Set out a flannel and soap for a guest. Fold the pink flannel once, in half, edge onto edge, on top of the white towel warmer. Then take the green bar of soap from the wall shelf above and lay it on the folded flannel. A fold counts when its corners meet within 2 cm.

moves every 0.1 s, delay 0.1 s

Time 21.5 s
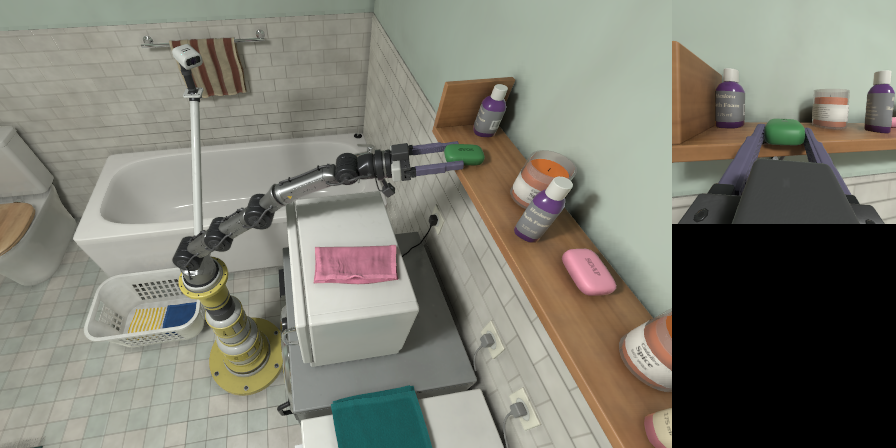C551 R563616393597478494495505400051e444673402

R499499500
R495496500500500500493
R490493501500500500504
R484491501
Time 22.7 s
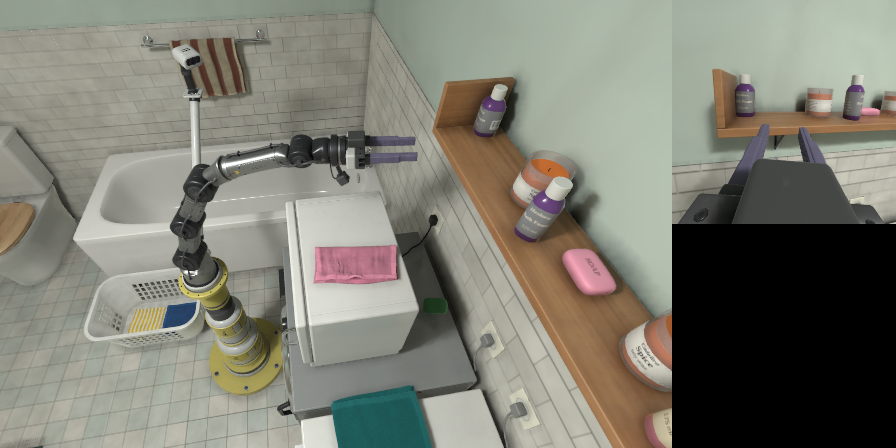C551 R538614395600492494494505400040e411650405

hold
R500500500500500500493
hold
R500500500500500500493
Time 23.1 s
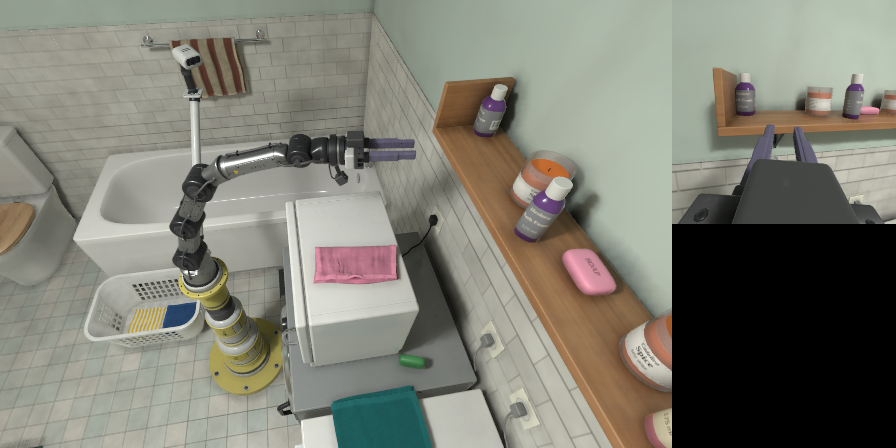C551 R538614395600493494494505400026e410649405

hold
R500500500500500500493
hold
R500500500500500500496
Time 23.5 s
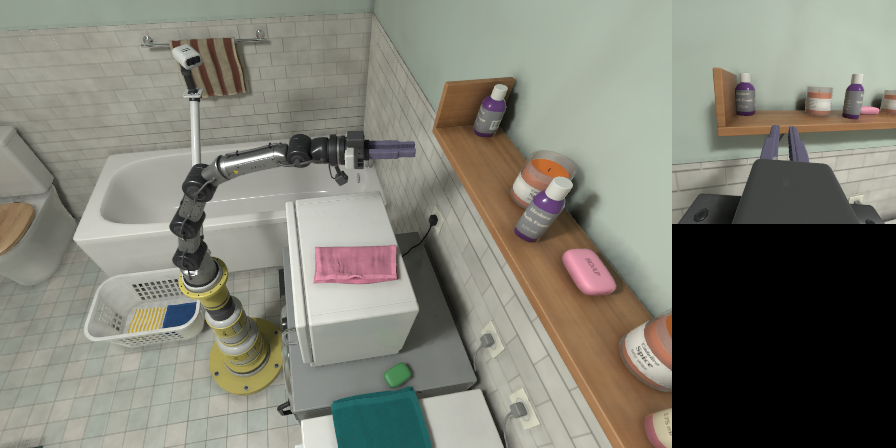C551 R538614395600493494494505400012e410649405

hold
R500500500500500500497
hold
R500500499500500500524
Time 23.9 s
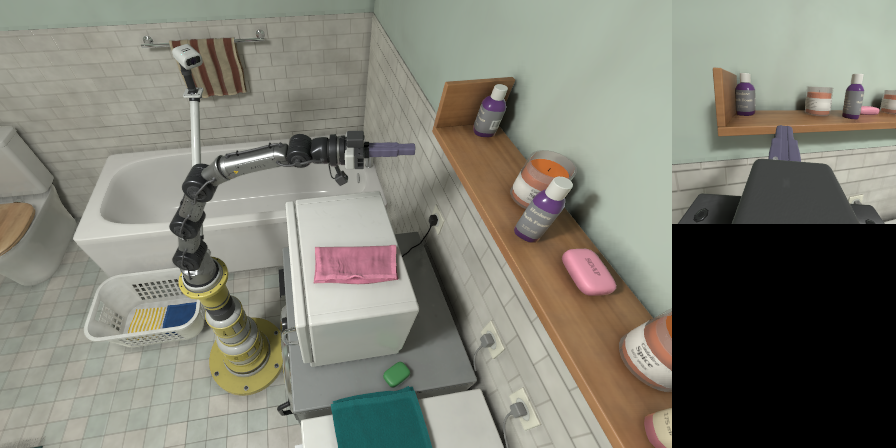C551 R538614395600493494494505400000e410649405

R500503493501501501500
R501507485503502502528
R501511474506503503500
R500515463508504504504
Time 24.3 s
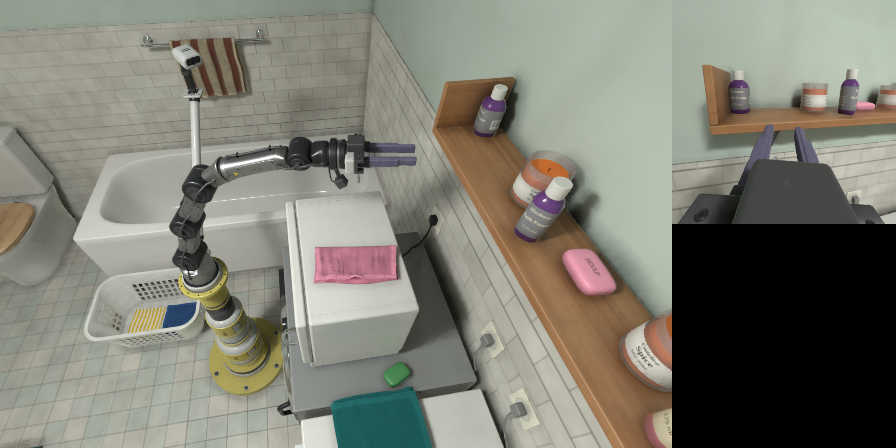C551 R539616390600495492492508401028e410649405

R499519457510505506500
R499523454512506506504
R498525453513506506500
R498527453514506506504
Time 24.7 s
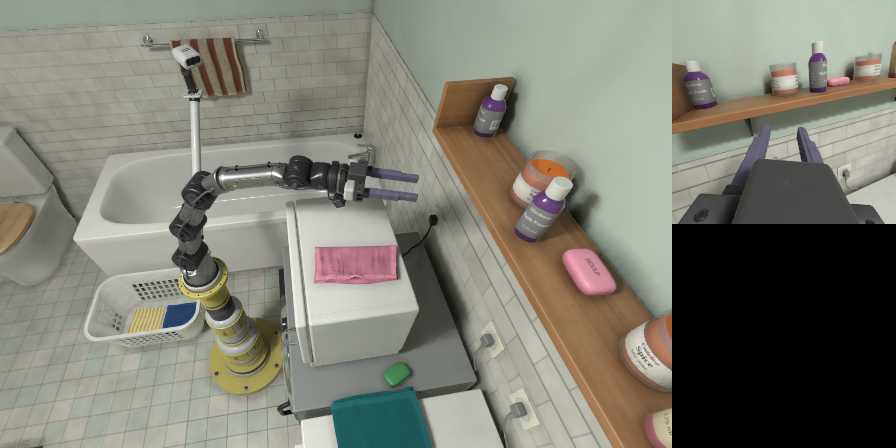C551 R538624371599505484483523404036e412650400

R497527454515506505500
R495528455515505505504
R494529455516505505500
R494531456517506505504
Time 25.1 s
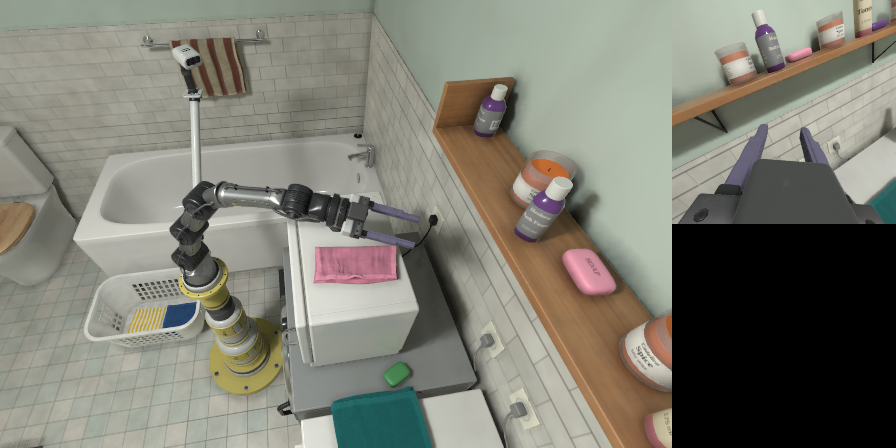C551 R536637351596517479474542413044e414653393

R493531459517506504500
R492532461517505504504
R491532462518505504500
R490532463518505503504
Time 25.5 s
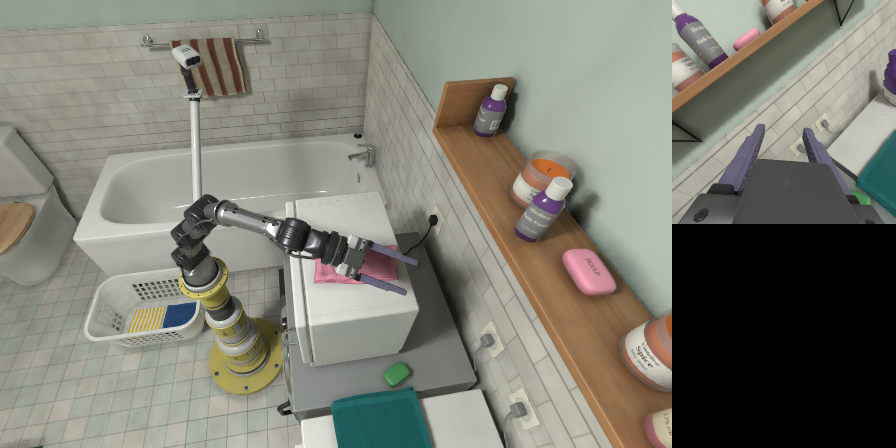C551 R533650333593529478464561429052e416656384

R489532465518505503500
R489533466518505503504
R489533467518505502500
R489533468518505502504
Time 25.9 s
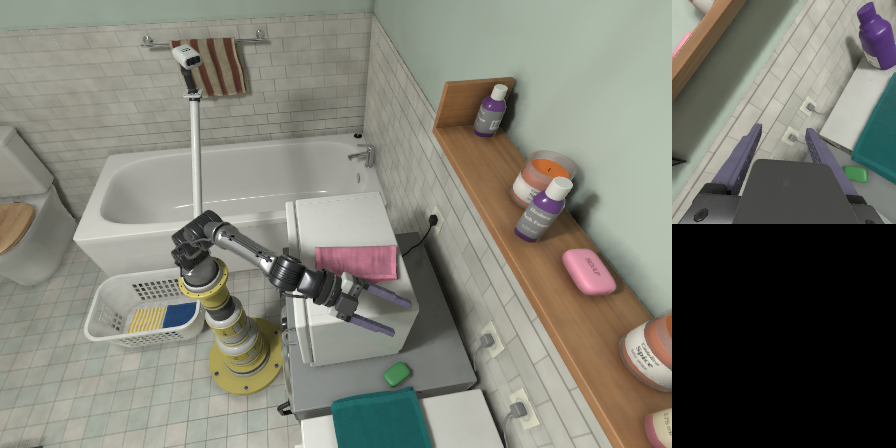C551 R529664318590539480457576452060e417660375

R489533470518505502500
R489533473518505501504
R489533475518505501500
R490532477518505501500
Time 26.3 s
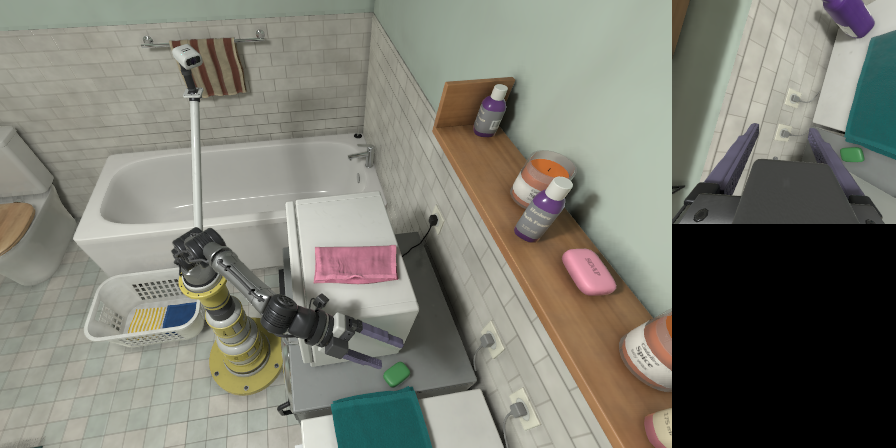C551 R524679305588545485452585477068e418666366

R491531481518504501500
R493532485518504500500
R497532490518503500500
R500531494519503500500
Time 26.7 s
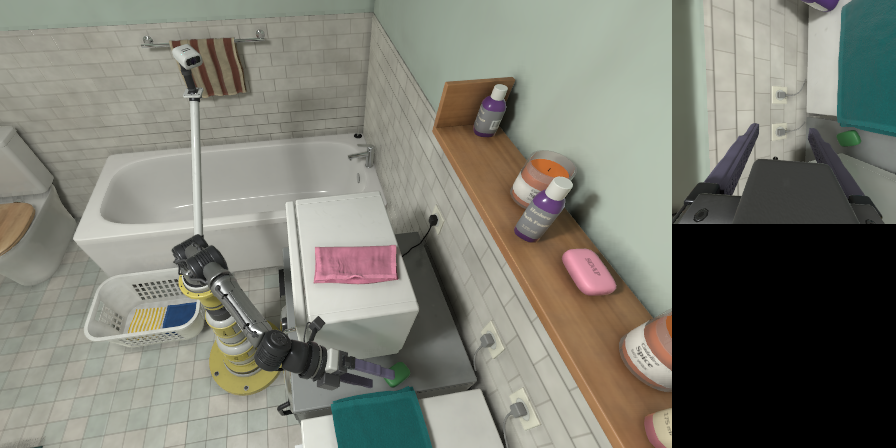C551 R520693298587549493451587504068e419672358

R504530498519502500500
R505529501519502500500
R506529502518502500500
R506527502518502500500
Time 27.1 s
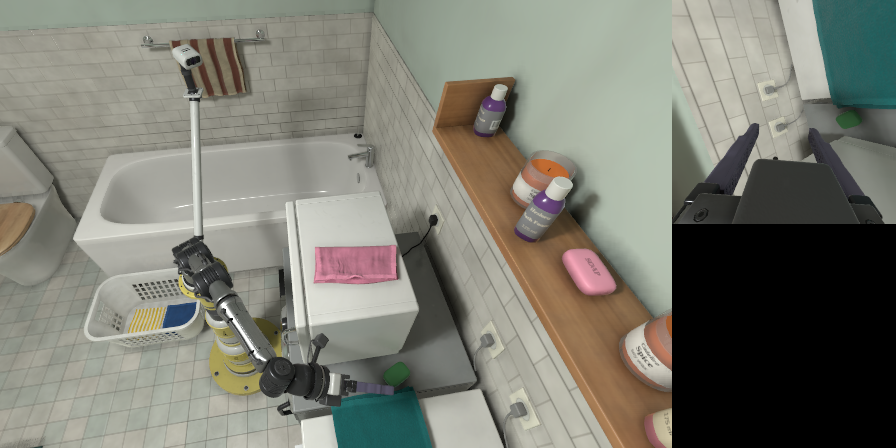C551 R522706297587550504452582531068e421680351

R506527502519502501500
R506526502519502501500
R506528503519502501500
R505529504518502501500
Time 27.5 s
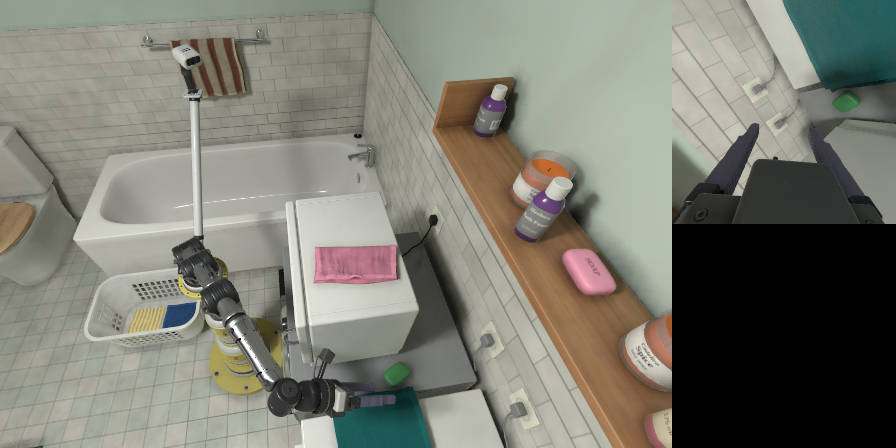C551 R524718298586548516452569554068e424689346

R505530504518502501500
R504531504519502501500
R504535506519502502500
R504537508518502503500
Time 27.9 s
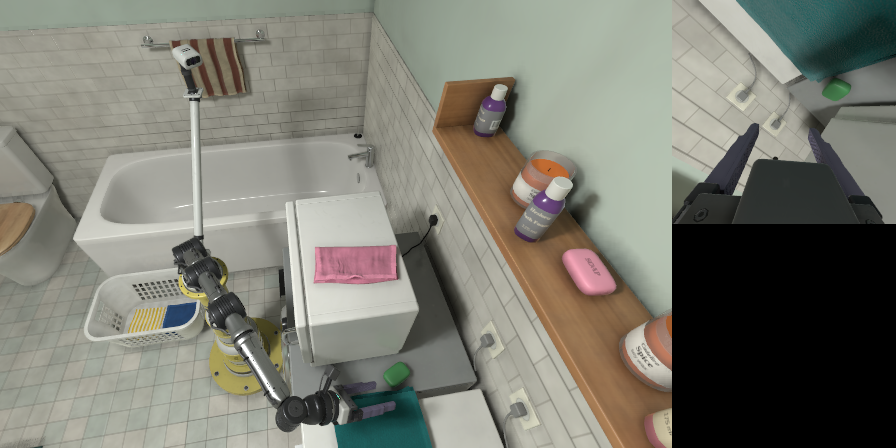C551 R526731300586544526453550572068e427700342

R504539511518501504500
R504539514518501503500
R505540517518500503500
R506540519518500504500
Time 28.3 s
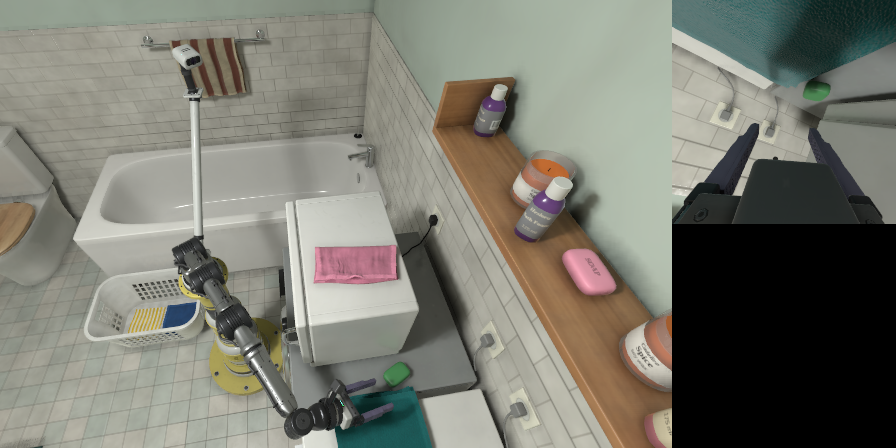C551 R528748305585539536452526584068e430711339

R507539521517500504500
R507534521514499503500
R505525516509499503500
R504515510505500502500
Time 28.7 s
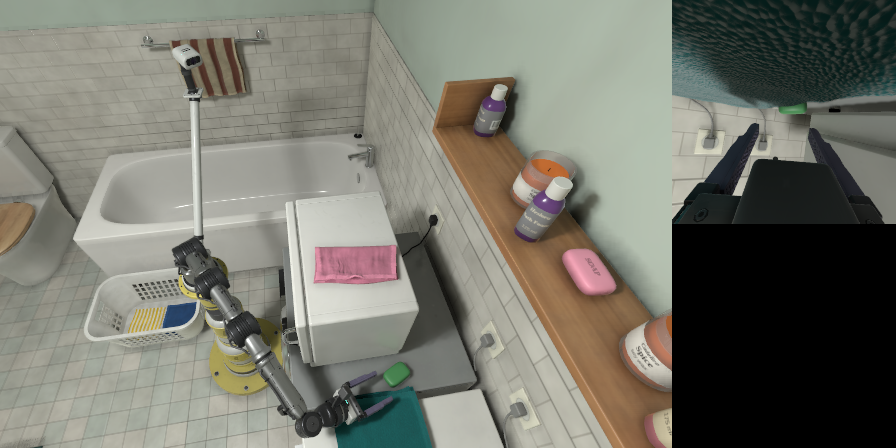C551 R531764314582535545451503587068e433723339

R502506505
R500503501501500500500
hold
hold
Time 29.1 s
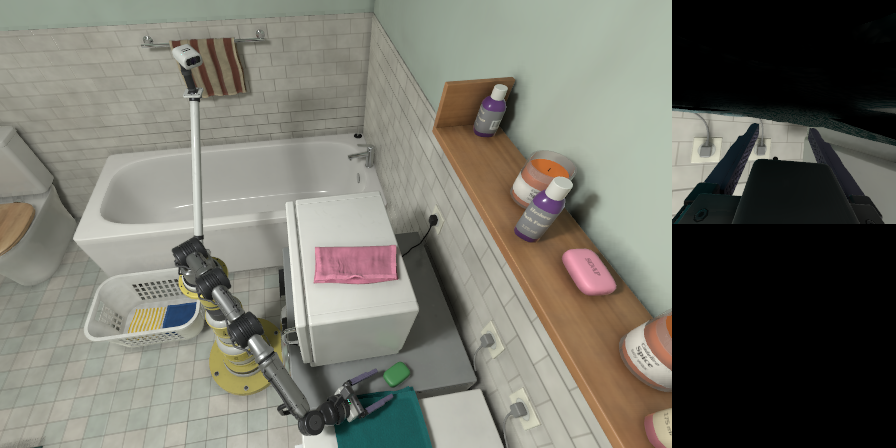C551 R532767316582534546451500587068e434725340

R505502504495497499495
R510505508491495497500
R511506510491494497500
R510506508492495497500
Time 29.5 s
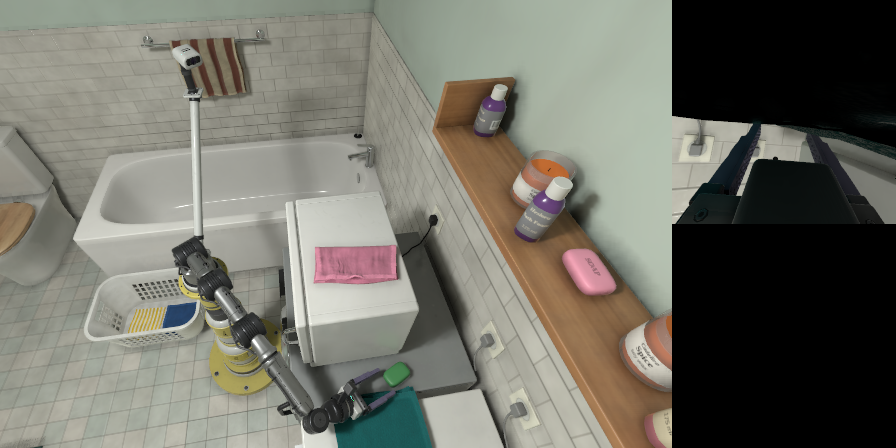C551 R534768318581536547447508584063e436728340

R508506507495497498500
R506506505
R506505503
R505505502
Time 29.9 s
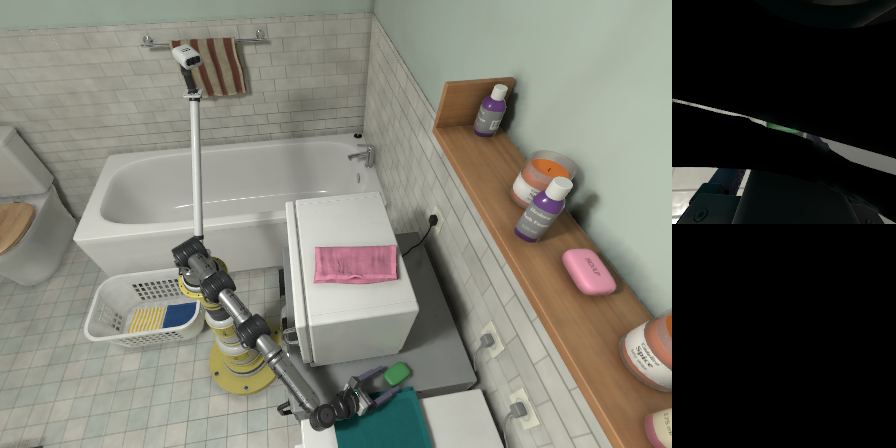C551 R538771320579537548444515581063e438734342

R503503502
hold
hold
hold
R500500499500500500497
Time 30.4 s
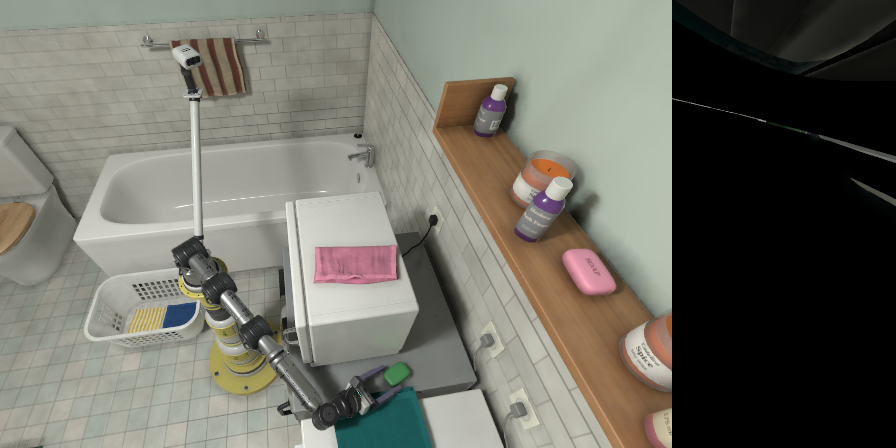C551 R539772321579537548444514581063e439737343

hold
R500501500500500500497
hold
R500500500500500500497
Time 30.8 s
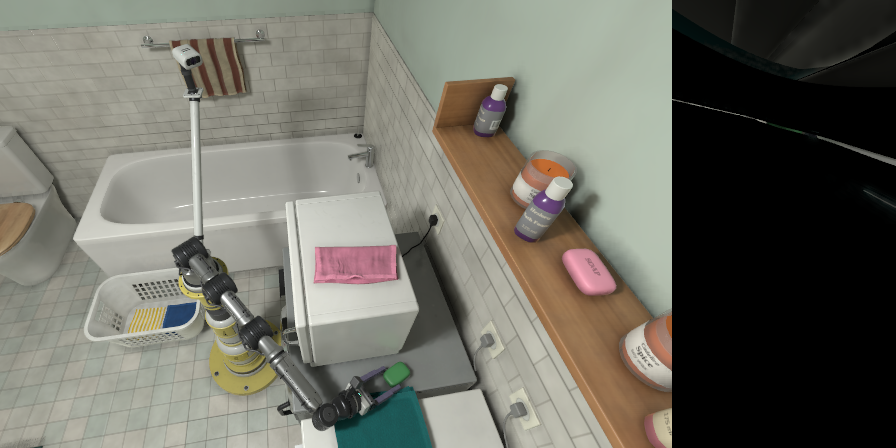C551 R539772321579537548444514582057e439739343

hold
R500500500500500500497
hold
R500500500500500500497
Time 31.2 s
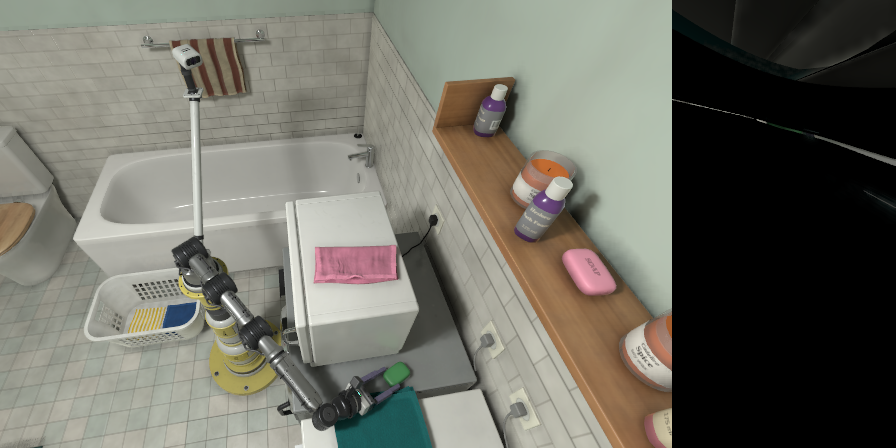C551 R539772321579537548444514582051e439738343

hold
R500500500500500500497
hold
R499499500500500500497
R495499500499500501500
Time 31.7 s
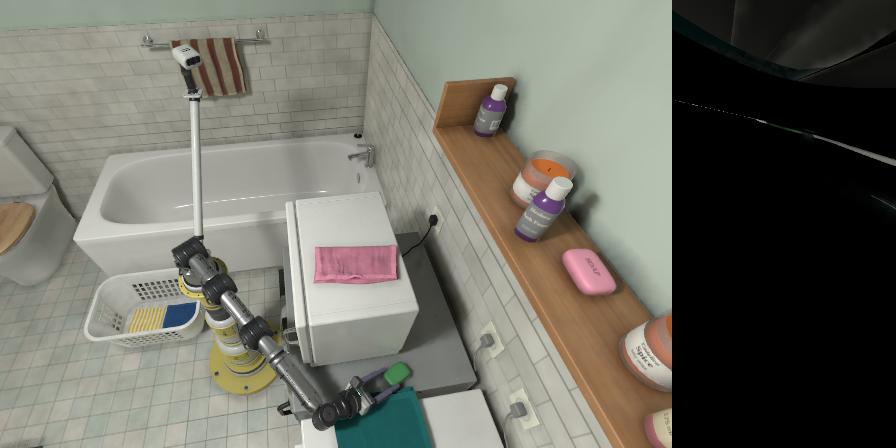C551 R539772321579537548444514582048e439738343

R489499500499500502500
R485499500499500502500
R483499500499500502500
R480499499498500502500
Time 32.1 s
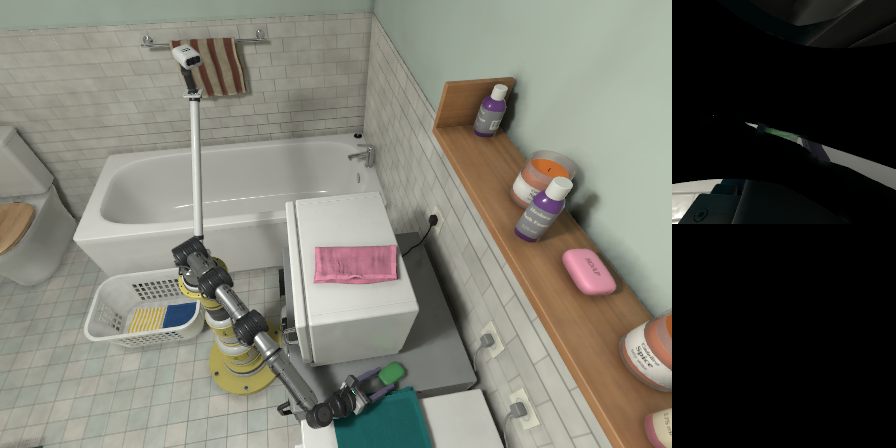C551 R533772321578540547444514581048e436724342

R478500498498500502500
R477500497499500502500
R476500497499500503500
R476500497499499503500
